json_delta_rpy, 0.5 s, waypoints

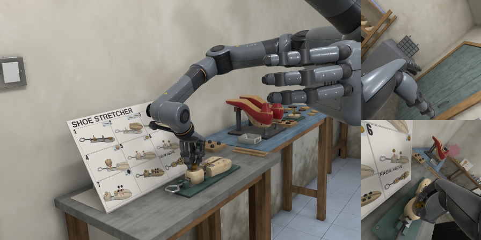R 490 -173 76, 0 -1 -100, -54 -84 1, 15, tips 16 33 122, 25 63 124, 6 67 123, -13 42 57. L 376 424 429, 88 -48 -6, -48 -88 1, 96, tips 17 13 122, 29 -106 123, 6 -107 125, -18 -107 121. Base. Camera 531 894 465, -1 -98 -22, -100 3 -6

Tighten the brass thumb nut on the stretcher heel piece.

{"right": {"position": {"x": -1.5, "y": -1.5, "z": -0.5}, "rotation": {"roll": 0.4, "pitch": -0.6, "yaw": -58.4}, "grip": 0.01, "thumb": {"thumb_x": 1.3, "thumb_y": 7.4, "thumb_z": -2.2}, "index": {"index_x": 0.0, "index_y": -4.0, "index_z": -1.0}, "middle": {"middle_x": 0.0, "middle_y": -3.9, "middle_z": -1.0}, "ring": {"ring_x": 0.1, "ring_y": 1.2, "ring_z": -0.6}}, "left": {"position": {"x": -0.9, "y": 0.3, "z": 0.5}, "rotation": {"roll": 0.0, "pitch": -0.1, "yaw": 0.0}, "middle": {"middle_x": 0.0, "middle_y": 0.1, "middle_z": 0.0}}}
